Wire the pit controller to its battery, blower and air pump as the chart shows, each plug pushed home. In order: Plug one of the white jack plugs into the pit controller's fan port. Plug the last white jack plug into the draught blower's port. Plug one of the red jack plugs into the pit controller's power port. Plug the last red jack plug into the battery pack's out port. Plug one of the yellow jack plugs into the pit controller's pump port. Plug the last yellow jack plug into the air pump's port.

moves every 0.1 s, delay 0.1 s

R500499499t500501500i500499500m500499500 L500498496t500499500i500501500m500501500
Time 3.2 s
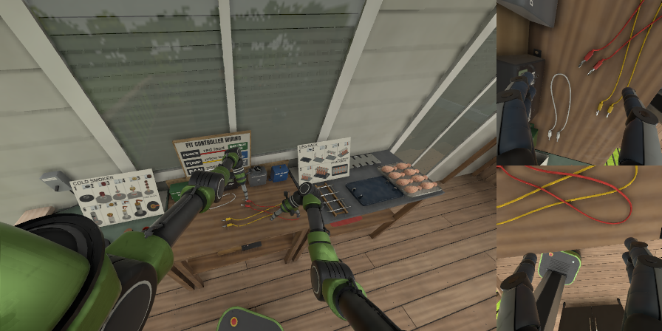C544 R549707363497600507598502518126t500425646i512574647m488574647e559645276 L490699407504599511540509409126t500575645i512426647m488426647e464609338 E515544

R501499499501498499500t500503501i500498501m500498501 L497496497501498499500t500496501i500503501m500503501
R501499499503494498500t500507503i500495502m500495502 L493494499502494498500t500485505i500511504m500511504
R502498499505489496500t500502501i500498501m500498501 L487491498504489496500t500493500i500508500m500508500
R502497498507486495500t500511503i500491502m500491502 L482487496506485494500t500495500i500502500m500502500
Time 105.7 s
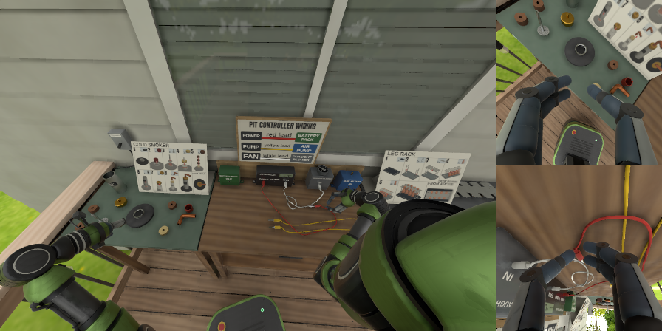C546 R606694363464592515485510402016t500483645i512516646m488516646e563656275 L376647316476582553582488556023t500520645i512480647m488480647e428658236 E483546

R477494495492499480500
R478495495493499480500
R479496496493499482500
R482496496494499484500
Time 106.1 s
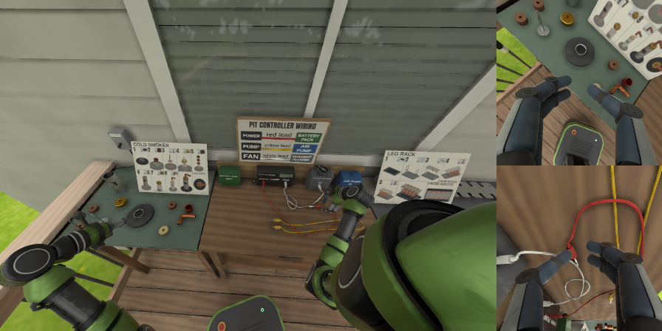C546 R600692362483598507487505401023t500480645i512519646m488519646e558657272 L376647316476582553582488556023t500520645i512480647m488480647e428658236 E483546

R486497497495499487500
R491497498
hold
R499499499
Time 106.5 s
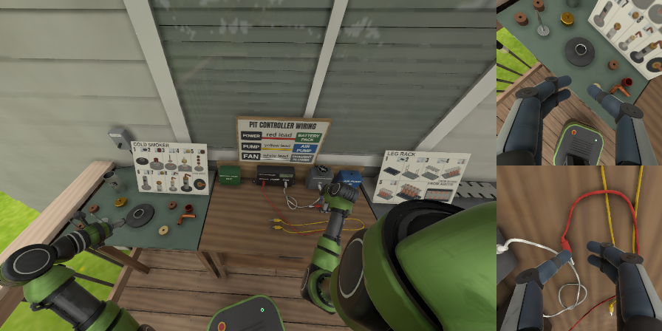C546 R595691361500600500489500401023t500479645i512520646m488520646e554658270 L376647316476582553582488556023t500520645i512480647m488480647e428658236 E483546

hold
hold
R500499502500497500500
R499499505500494500500
R499499510500490500500
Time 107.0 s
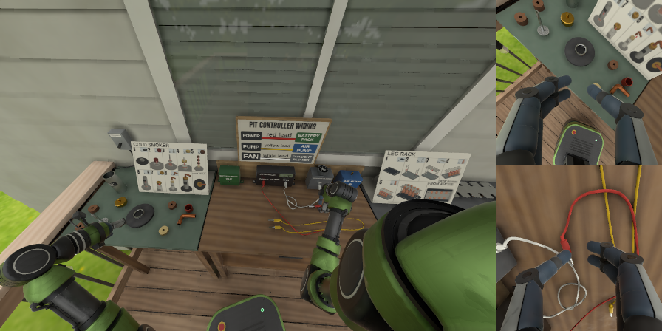C546 R595691361500600500489500401023t500479645i512520646m488520646e554658270 L376647316476582553582488556023t500520645i512480647m488480647e428658236 E483546

R499500512500487500500
R499500513500487500500
R499499511500489500500
R499499507500493500500
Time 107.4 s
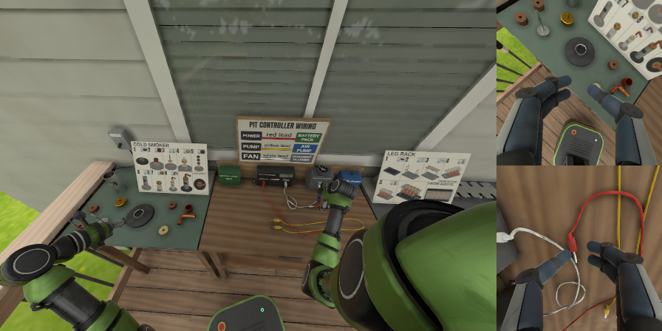C546 R595692366500600500504500400023t500479645i512520646m488520646e556657275 L376647316476582553582488556023t500520645i512480647m488480647e428658236 E483546

hold
hold
hold
R501509498500499500500
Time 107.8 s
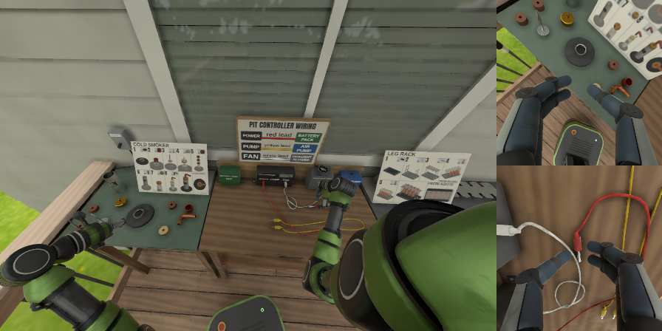C546 R594691367500600500508500400023t500479645i512520646m488520646e556657276 L376647316476582553582488556023t500520645i512480647m488480647e428658236 E483546

R502517499t500503499i500498499m500498499
R502523499t500499500i500501500m500501500
R501521499t500503500i500498500m500498500
R500515499501500500500t500505498i500496499m500496499
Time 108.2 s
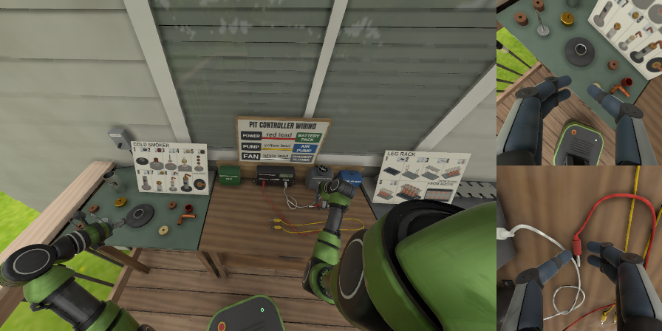C546 R595696367500600500509500400021t500480645i512519646m488519646e556657275 L376647316476582553582488556023t500520645i512480647m488480647e428658236 E483546

R500508499t500508497i500494498m500494498
Rt500498501i500501501m500501501
Rt500500502i500499501m500499501
Rt500497502i500502501m500502501
